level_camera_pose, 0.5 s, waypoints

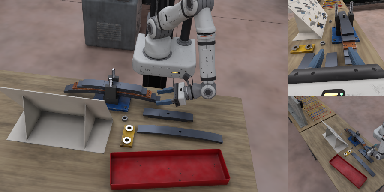R 126 964 1061, -93 36 10, 11 1 99, 66. Base. Camera 1059, 4 67 74, 100 -6 0
R531741515407536510511501599066 B500500500

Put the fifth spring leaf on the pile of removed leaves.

R493731530409539510511500599066
